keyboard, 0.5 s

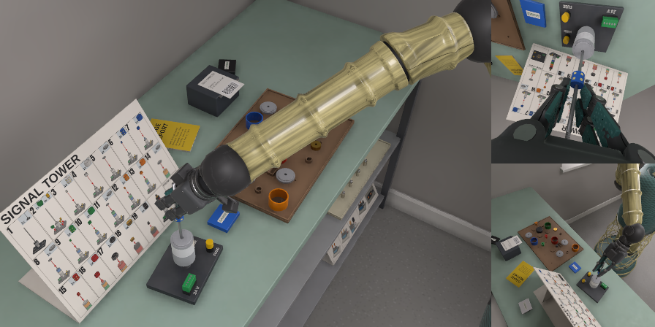R -150 886 703, -51 80 32, -54 0 -84, 20. Base. Camera 1122, 0 74 68, 100 0 0

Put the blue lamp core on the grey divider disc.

> d1 f64 x9
